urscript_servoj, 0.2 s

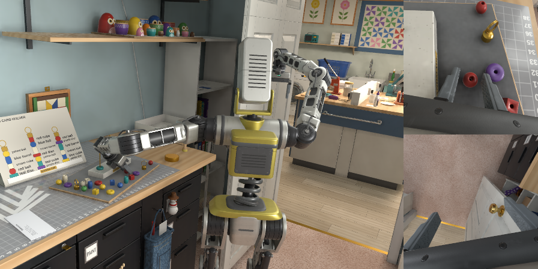R joints 143 20 -126 64 -41 102 -148, 471 -172 394, 0 0 -100, 0 100 0, 110. L joints 97 129 -114 94 -52 64 -88, 211 547 30, 53 -40 -74, -61 -79 0, 38. Torso joints 422. Base. Camera -1425 215 719, 96 -1 -29, 1 -100 7
servoj([2.5040, 0.3543, -2.2075, 1.1138, -0.7207, 1.7879, -2.5749]) # right
rq_move(0) # right
servoj([1.7011, 2.2443, -1.9862, 1.6391, -0.9026, 1.1134, -1.5314]) # left
rq_move(168) # left
set_torso([0.422])
set_base([0.000, 0.000, 0.0000])

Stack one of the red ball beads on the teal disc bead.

servoj([1.7018, 2.2439, -1.9873, 1.6381, -0.9017, 1.1137, -1.5323]) # left
rq_move(255) # left
set_base([0.000, 0.000, 0.0004])
